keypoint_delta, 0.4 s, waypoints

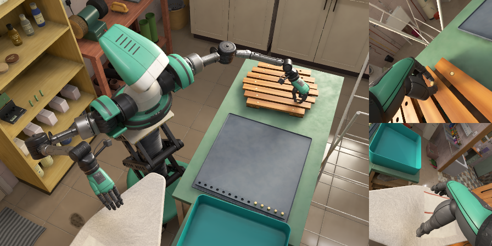R -356 1178 626, 0 100 0, 66 0 -75, 96, tips 15 -12 123, 21 106 124, 4 106 125, -12 107 122, -28 104 102. L 546 1400 1278, 1 100 -2, -80 2 60, 3, tips 16 -34 125, 16 -59 126, 6 -44 71, -10 -41 62, -21 -40 57. Base. Camera 1449, -5 77 63, 100 6 0

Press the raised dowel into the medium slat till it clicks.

R500500500t500500500i500500500m500500500r500500500l500500500 L499480500478499517502502499t499512500i499487500m500500501r500500502l500500501 B500500500
